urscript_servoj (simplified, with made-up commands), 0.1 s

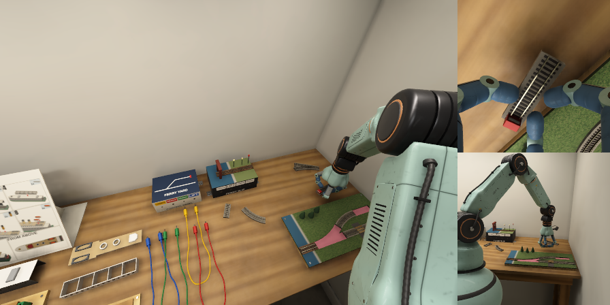R joints 36 34 100 7 38 124, 407 -306 41, 2 -2 -100, -96 -27 -2, 26, tips 0 -25 133, 16 11 131, -15 11 131. Torso joints 285. Base. Camera 54 194 682, 72 -14 -68, -20 -98 0
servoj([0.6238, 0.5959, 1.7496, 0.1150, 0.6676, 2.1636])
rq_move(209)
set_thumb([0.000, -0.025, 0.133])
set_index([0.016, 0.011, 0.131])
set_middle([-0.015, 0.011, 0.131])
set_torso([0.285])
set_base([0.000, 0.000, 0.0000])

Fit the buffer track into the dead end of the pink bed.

servoj([0.6394, 0.5256, 1.8292, 0.1052, 0.5752, 1.9544])
rq_move(236)
set_thumb([0.000, -0.021, 0.131])
set_index([0.015, 0.007, 0.130])
set_middle([-0.015, 0.007, 0.130])
